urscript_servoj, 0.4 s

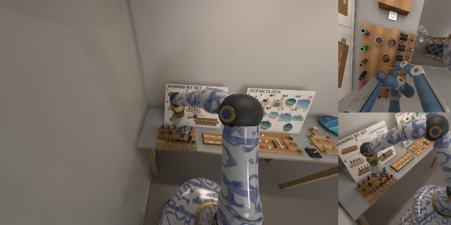R joints -18 35 27 95 -23 68 -122, 422 245 930, -8 -23 -97, -100 6 7, 15, tips 0 27 99, 9 3 148, -8 4 148. Torso joints 516. Base. Camera 15 180 1541, 65 25 -72, 36 -93 0
servoj([-0.3221, 0.6084, 0.4769, 1.6657, -0.4081, 1.1872, -2.1327])
rq_move(228)
set_thumb([0.000, 0.027, 0.099])
set_index([0.009, 0.003, 0.148])
set_middle([-0.008, 0.004, 0.148])
set_torso([0.516])
set_base([0.000, 0.000, 0.0000])

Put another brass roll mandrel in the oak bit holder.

servoj([-0.2444, 0.3638, 0.3247, 1.9897, -0.6526, 0.8673, -1.9240])
rq_move(254)
set_index([0.001, 0.002, 0.144])
set_middle([0.000, 0.002, 0.144])
